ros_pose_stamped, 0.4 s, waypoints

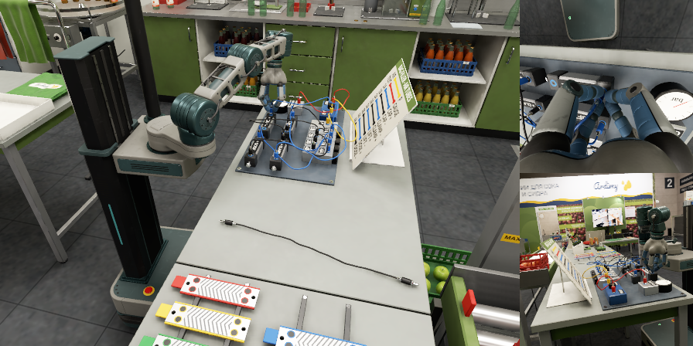R 387 316 926, -1 -26 -97, 74 65 -18, 10, tips 0 -19 157, 9 0 153, 0 10 153, -18 0 156. Base. Camera 564 -1046 1584, -13 80 -59, 99 16 -1
pose: {position: {x: 0.3870, y: 0.3157, z: 0.9264}, orientation: {x: 0.403, y: 0.905, z: -0.121, w: 0.051}}
gripper: {position: 0.0102}
thumb: {thumb_x: 0.0000, thumb_y: -0.0192, thumb_z: 0.1566}
index: {index_x: 0.0093, index_y: 0.0000, index_z: 0.1530}
middle: {middle_x: 0.0000, middle_y: 0.0100, middle_z: 0.1532}
ring: {ring_x: -0.0184, ring_y: 0.0000, ring_z: 0.1565}
base: {forward: 0.0000, left: 0.0000, turn_left: 0.000}

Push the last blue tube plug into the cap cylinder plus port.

pose: {position: {x: 0.3873, y: 0.3137, z: 0.9144}, orientation: {x: 0.404, y: 0.905, z: -0.125, w: 0.053}}
gripper: {position: 0.0000}
thumb: {thumb_x: 0.0000, thumb_y: 0.0011, thumb_z: 0.1454}
index: {index_x: -0.0109, index_y: 0.0000, index_z: 0.1391}
middle: {middle_x: 0.0000, middle_y: -0.0112, middle_z: 0.1392}
ring: {ring_x: 0.0107, ring_y: 0.0000, ring_z: 0.1383}
base: {forward: 0.0007, left: 0.0000, turn_left: 0.000}
